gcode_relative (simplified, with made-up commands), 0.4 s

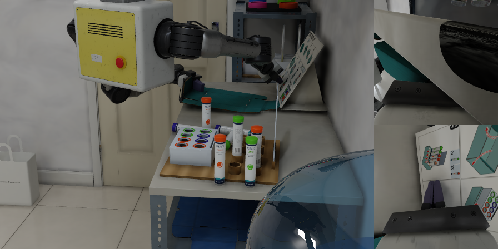R 805 -192 922, 74 -22 -64, 44 -57 70, 0. L 536 53 908, -23 -96 -16, 97 -23 1, 0. Base. Camera -1293 -1208 1528, 76 56 -34, 59 -81 0

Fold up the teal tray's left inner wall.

T1 G91 G1 X0.0 Y0.0 Z0.0 A0.0 B0.0 C0.0 S5.0
T2 G91 G1 X-2.3 Y-0.9 Z0.4
